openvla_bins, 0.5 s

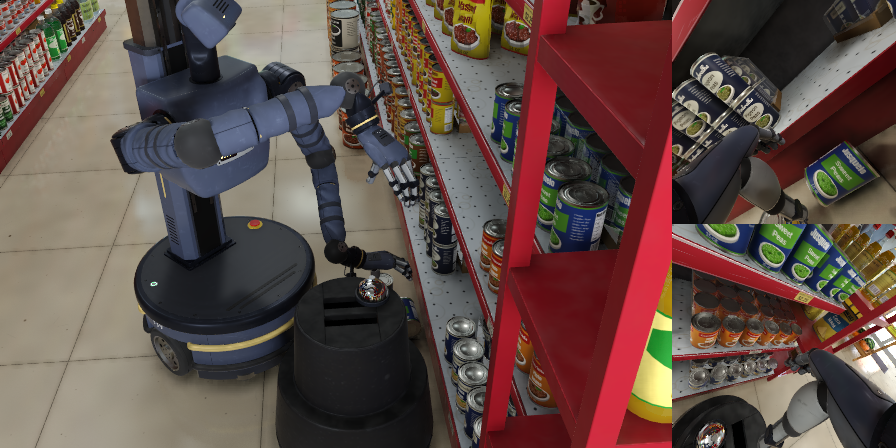R 117 -75 1404, 4 83 56, 74 35 -57, 96, tips 15 -12 123, 21 106 124, 4 106 125, -13 107 122, -28 104 102. L 176 181 2075, 40 68 61, -91 40 14, 91, tips 15 6 124, 21 -100 125, 4 -100 125, -12 -100 122, -28 -100 104. Camera 1466, -4 -83 -56

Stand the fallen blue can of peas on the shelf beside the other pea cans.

128 128 128 128 128 128 255 128 128 128 128 128 128 128 128 128 128 128 128 128 128 128 146 193 126 128 128 128 240 128 128 128 128 128 128 128 128 128 128 128 128 128 128 128
